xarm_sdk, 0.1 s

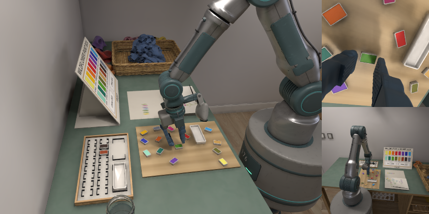R 431 -63 49, -23 -2 -97, -97 -8 23, 30. Base. Camera 651 634 671, -16 -82 -55, -98 17 4
arm.set_servo_cartesian([430.8, -63.2, 49.5, 166.6, -0.3, -85.4])
arm.set_gripper_position(283)
base.move(0.0, 0.0, 0.0)

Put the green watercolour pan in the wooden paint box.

arm.set_servo_cartesian([427.1, -63.5, 39.8, 166.2, -0.1, -85.2])
base.move(0.0, 0.1, 0.0)
